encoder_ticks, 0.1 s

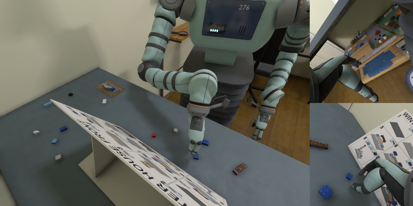R joints 46 16 -46 100 45 -110 90, 495 -5 845, 0 -1 -100, 100 9 0, 15, tips 13 20 104, 13 58 105, 5 37 62. L joints -41 19 -17 118 2 -37 31, 175 251 640, -1 0 -100, -100 0 1, 81, tips 13 10 103, 18 -89 104, 3 -90 105. Torso joints 243. Base. Camera 777 -2 1286, -66 -31 -68, -40 92 -4
2573,2228,1530,3188,2561,794,3072,15,13,20,104,13,58,105,5,37,62,1581,2267,1860,3396,2068,1627,2403,81,13,10,103,18,-89,104,3,-90,105,243,0,0,2048

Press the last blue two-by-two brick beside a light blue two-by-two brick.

2584,2213,1520,3155,2542,825,3067,15,13,20,104,13,58,105,5,37,62,1580,2267,1860,3397,2068,1628,2403,81,13,10,103,18,-89,104,3,-90,105,243,0,0,2048
